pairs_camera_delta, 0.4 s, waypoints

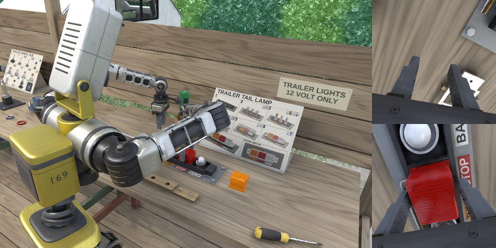R 4 135 1181, -4 90 44, -52 36 -78, 66. L -124 2 1331, -3 89 45, -31 41 -85, 40. Base. Camera 1514, 3 -90 -44

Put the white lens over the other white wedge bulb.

R: position x=-1 y=-19 z=-10 rotation rx=+0.0 ry=+0.5 rz=+0.2 | L: position x=+0 y=+0 z=+0 | base forward=+0 left=+0 turn_left=+0.0
